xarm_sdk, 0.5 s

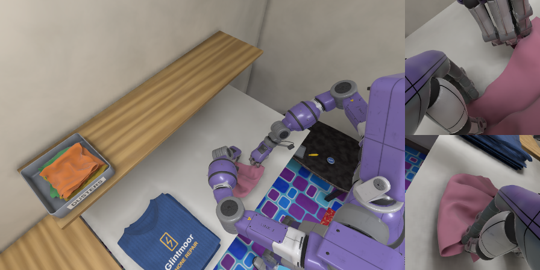R 400 -117 830, -4 1 -100, 26 97 0, 0, tips 14 43 124, 21 49 125, 3 49 125, -13 47 121. L 509 -63 800, -4 2 -100, -3 100 2, 30, tips 15 -25 124, 21 -69 126, 4 -69 126, -13 -70 122. Base. Camera 304 435 1826, 36 -42 -83, -76 -65 0
right.set_servo_cartesian([400.2, -117.4, 830.3, -179.8, -2.2, 165.1])
right.set_gripper_position(0)
right.move_thumb(13.7, 43.0, 123.7)
right.move_index(21.2, 49.2, 125.2)
right.move_middle(2.9, 49.4, 125.2)
right.move_ring(-12.7, 47.3, 121.4)
left.set_servo_cartesian([508.8, -62.9, 800.4, 178.8, -2.3, -178.1])
left.set_gripper_position(263)
left.move_thumb(14.6, -24.6, 124.4)
left.move_index(20.8, -69.3, 125.5)
left.move_middle(3.9, -69.2, 125.5)
left.move_ring(-12.6, -69.9, 121.7)
base.move(0.0, 0.0, 0.0)

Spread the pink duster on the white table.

right.set_servo_cartesian([400.2, -117.4, 830.2, -179.8, -2.2, 165.1])
right.move_thumb(21.2, 83.3, 98.1)
right.move_index(18.2, 23.7, 110.8)
right.move_middle(5.7, 36.0, 117.7)
right.move_ring(-12.6, 47.6, 121.3)
left.set_servo_cartesian([508.9, -62.8, 792.6, 178.8, -2.3, -178.1])
left.set_gripper_position(264)
left.move_thumb(14.7, -24.6, 124.5)
left.move_index(20.8, -69.4, 125.5)
left.move_middle(3.9, -69.2, 125.6)
left.move_ring(-12.6, -70.1, 121.1)
base.move(0.1, -0.2, 0.0)
